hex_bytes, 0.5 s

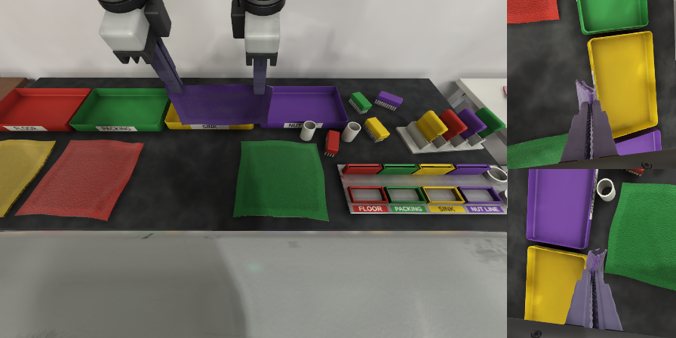R 13 255 367, 0 97 25, -1 25 -97, 5. L -178 252 368, 0 97 25, 1 -25 97, 5. Base. Head 0 60. Camera 465, 0 87 50, 100 0 0

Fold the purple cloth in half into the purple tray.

B125898A591F8027F7FFF4F6A768A26E680B7FCFFF800800800800800
